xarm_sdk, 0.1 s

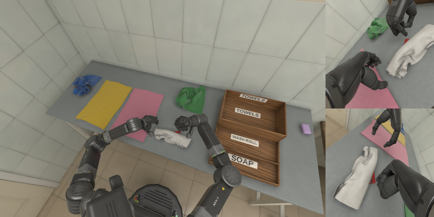R 567 -59 46, 0 0 -100, 12 99 0, 0, tips 21 44 80, 17 48 125, 6 43 75, -10 40 66, -22 39 60. L 513 115 73, 0 0 -100, -96 27 0, 62, tips 15 -8 125, 21 -85 125, 4 -85 125, -13 -85 122, -28 -88 109. Base. Camera 140 -170 1010, 48 24 -84, 35 -94 -7
right.set_servo_cartesian([566.5, -59.2, 45.7, 179.9, -0.3, 172.9])
right.set_gripper_position(0)
right.move_thumb(21.2, 44.1, 80.4)
right.move_index(17.2, 47.9, 124.6)
right.move_middle(6.1, 43.4, 74.7)
right.move_ring(-9.7, 39.8, 65.7)
right.move_little(-22.1, 38.5, 59.5)
left.set_servo_cartesian([513.3, 114.8, 72.5, 180.0, 0.1, -105.5])
left.set_gripper_position(546)
left.move_thumb(14.6, -8.4, 124.6)
left.move_index(21.3, -84.7, 125.4)
left.move_middle(3.5, -85.2, 125.3)
left.move_ring(-12.9, -85.5, 121.9)
left.move_little(-28.0, -88.3, 109.3)
base.move(0.0, 0.0, 0.0)

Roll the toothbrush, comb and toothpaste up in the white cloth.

right.set_servo_cartesian([566.4, -54.2, 40.4, 179.9, -0.3, 177.4])
right.move_thumb(20.6, 44.6, 79.8)
right.move_index(16.8, 48.2, 125.0)
right.move_middle(6.1, 43.4, 74.6)
right.move_ring(-9.8, 39.8, 65.6)
right.move_little(-21.7, 38.6, 60.0)
left.set_servo_cartesian([514.3, 99.8, 63.3, 180.0, 0.0, -105.5])
left.move_thumb(14.7, -8.8, 124.6)
left.move_index(21.2, -84.9, 125.4)
left.move_middle(3.6, -85.4, 125.3)
left.move_ring(-12.8, -85.6, 121.9)
left.move_little(-27.9, -88.3, 109.3)
base.move(0.0, -0.1, 0.0)
